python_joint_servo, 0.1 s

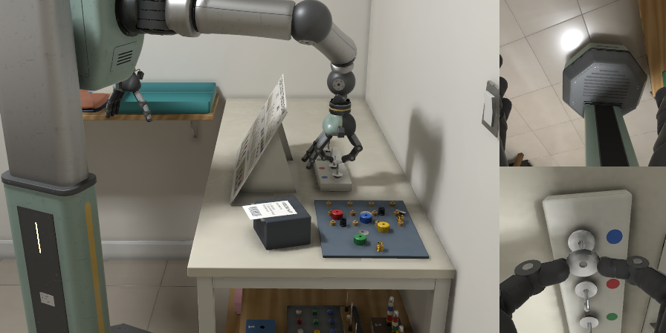R joints 83 81 -107 88 -66 0 -19, 416 -573 76, 0 0 -100, -44 90 0, 21, tips 0 -20 129, 23 83 143, 0 19 130, -23 92 138. L joints 95 36 -115 113 -67 -5 -105, 454 171 112, 0 0 -100, 0 -100 0, 126, tips 0 76 145, 23 -74 147, 0 -74 147, -23 -74 147. Torso joints 808. Base. Camera -1171 -1075 721, 83 41 -37, 44 -90 -1
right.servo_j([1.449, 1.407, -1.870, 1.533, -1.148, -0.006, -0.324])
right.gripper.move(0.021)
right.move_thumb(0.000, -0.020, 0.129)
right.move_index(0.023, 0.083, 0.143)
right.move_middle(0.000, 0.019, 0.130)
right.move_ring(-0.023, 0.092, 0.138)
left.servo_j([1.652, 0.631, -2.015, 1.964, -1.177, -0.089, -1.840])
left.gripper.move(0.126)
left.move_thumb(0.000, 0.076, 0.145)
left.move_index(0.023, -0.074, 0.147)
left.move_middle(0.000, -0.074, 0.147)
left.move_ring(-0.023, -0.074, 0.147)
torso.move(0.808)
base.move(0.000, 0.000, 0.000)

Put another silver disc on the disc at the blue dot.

right.servo_j([1.440, 1.399, -1.873, 1.521, -1.137, -0.004, -0.326])
right.gripper.move(0.006)
right.move_thumb(0.000, -0.017, 0.127)
right.move_middle(0.000, 0.014, 0.128)
right.move_ring(-0.023, 0.091, 0.139)
